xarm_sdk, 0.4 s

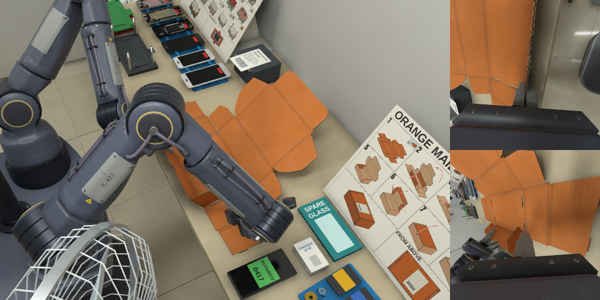R 457 -213 68, -1 71 -71, 0 -71 -71, 0. L 388 42 37, 53 0 -85, -85 0 -53, 3. Base. Camera 149 -735 977, 31 57 -76, 90 -44 3
right.set_servo_cartesian([456.6, -213.2, 67.6, -135.1, 0.2, 0.4])
right.set_gripper_position(0)
left.set_servo_cartesian([388.3, 41.7, 36.6, -147.7, -0.2, -90.1])
left.set_gripper_position(21)
base.move(0.0, 0.0, 0.0)

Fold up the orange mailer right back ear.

right.set_servo_cartesian([544.8, -248.2, 62.6, -135.1, 0.1, 0.4])
left.set_servo_cartesian([389.5, 41.6, 35.1, -148.1, -0.1, -89.9])
left.set_gripper_position(0)
base.move(0.0, 0.1, 0.0)
